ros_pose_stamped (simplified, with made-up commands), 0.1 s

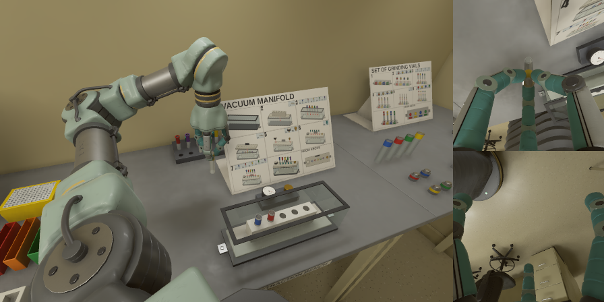R 332 -430 334, 0 0 -100, 14 -99 0, 142, tips 0 -84 145, 73 42 146, -72 42 146. L 324 448 173, 1 1 -100, 97 -25 1, 10, tips 0 12 146, 11 -6 146, -12 -7 146. Base. Head 51 36. Camera 77 69 511, 50 63 -59, 78 -62 0
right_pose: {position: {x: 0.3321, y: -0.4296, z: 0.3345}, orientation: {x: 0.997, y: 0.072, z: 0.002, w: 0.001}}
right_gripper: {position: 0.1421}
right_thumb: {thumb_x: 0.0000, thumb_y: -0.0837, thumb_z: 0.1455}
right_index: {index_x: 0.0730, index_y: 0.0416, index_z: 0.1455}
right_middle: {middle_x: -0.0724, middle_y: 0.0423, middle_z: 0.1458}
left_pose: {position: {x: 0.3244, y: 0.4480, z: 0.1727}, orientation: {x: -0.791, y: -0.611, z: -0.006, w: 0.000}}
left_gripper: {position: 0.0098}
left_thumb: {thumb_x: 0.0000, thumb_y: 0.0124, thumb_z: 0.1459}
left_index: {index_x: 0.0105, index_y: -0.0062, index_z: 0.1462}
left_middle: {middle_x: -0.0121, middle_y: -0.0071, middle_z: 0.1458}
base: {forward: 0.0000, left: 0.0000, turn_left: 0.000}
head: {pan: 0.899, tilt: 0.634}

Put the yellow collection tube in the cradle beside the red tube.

right_pose: {position: {x: 0.3323, y: -0.4297, z: 0.3343}, orientation: {x: 0.997, y: 0.072, z: 0.002, w: 0.001}}
right_thumb: {thumb_x: 0.0000, thumb_y: -0.0838, thumb_z: 0.1454}
right_index: {index_x: 0.0731, index_y: 0.0416, index_z: 0.1454}
right_middle: {middle_x: -0.0724, middle_y: 0.0415, middle_z: 0.1458}
left_pose: {position: {x: 0.3382, y: 0.3813, z: 0.1777}, orientation: {x: -0.791, y: -0.611, z: -0.001, w: -0.003}}
left_gripper: {position: 0.0000}
left_thumb: {thumb_x: 0.0000, thumb_y: 0.0002, thumb_z: 0.1396}
left_index: {index_x: -0.0068, index_y: 0.0036, index_z: 0.1350}
left_middle: {middle_x: 0.0037, middle_y: 0.0019, middle_z: 0.1364}
